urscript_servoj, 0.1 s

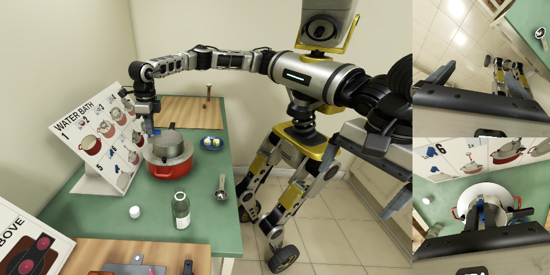R joints 93 18 -95 50 -84 89 56, 595 -164 164, 0 1 -100, -42 -91 -1, 13. L joints 146 87 -124 126 106 -106 40, 300 355 261, 0 0 -100, 0 -100 0, 110. Torso joints 408. Base. Camera 673 460 530, -37 -75 -55, -91 42 3
servoj([1.6314, 0.3215, -1.6655, 0.8672, -1.4687, 1.5457, 0.9781]) # right
rq_move(225) # right
servoj([2.5539, 1.5142, -2.1628, 2.1939, 1.8454, -1.8559, 0.7045]) # left
rq_move(0) # left
set_torso([0.408])
set_base([0.000, 0.000, 0.0000])

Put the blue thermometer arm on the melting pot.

servoj([1.6130, 0.3228, -1.6693, 0.8693, -1.4750, 1.5262, 0.9789]) # right
rq_move(237) # right
set_base([0.000, 0.000, -0.0003])
